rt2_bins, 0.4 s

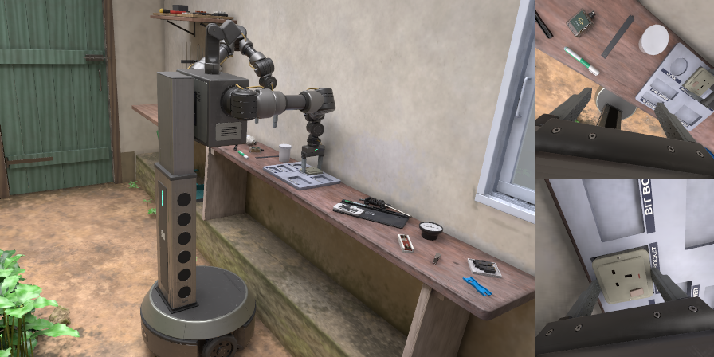R 570 -71 839, 1 0 -100, -100 -1 -1, 87. L 441 180 1027, 0 0 -100, 34 -94 0, 110. Base. Camera -750 -1729 1516, 51 79 -33, 85 -52 6

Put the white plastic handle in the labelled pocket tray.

0 128 128 128 128 128 128 18 128 128 128 128 128 128 0 128 128 128
